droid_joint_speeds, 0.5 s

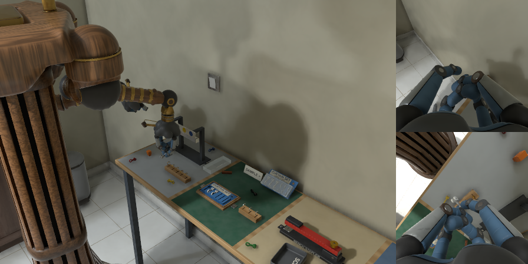R joints -94 74 110 98 -71 -80 -20, 454 160 118, -11 0 -99, 98 18 -11, 0, tips 0 19 148, 8 0 177, 0 -23 111, -7 0 176. L joints -59 -48 62 126 2 -68 -139, 520 607 175, 57 48 -67, 69 17 70, 0, tips 0 -19 148, 15 0 179, 0 24 109, -15 0 179. Torso joints 510. Base. Camera -164 -1242 1059, 43 76 -48, 86 -50 -2

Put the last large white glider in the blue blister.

[0.17, 0.04, -0.03, 0.16, -0.13, -0.19, 1.39, 1.00, 0.000, 0.000, 0.000, 0.000, 0.000, 0.000, 0.000, 0.000, 0.000, 0.000, 0.000, 0.000, 0.00, 0.00, 0.00, 0.00, 0.00, 0.00, 0.00, 1.00, 0.000, 0.002, -0.002, 0.000, 0.000, 0.000, 0.000, 0.000, 0.000, 0.000, 0.000, 0.000, -0.001, 0.000, 0.000, 0.000]
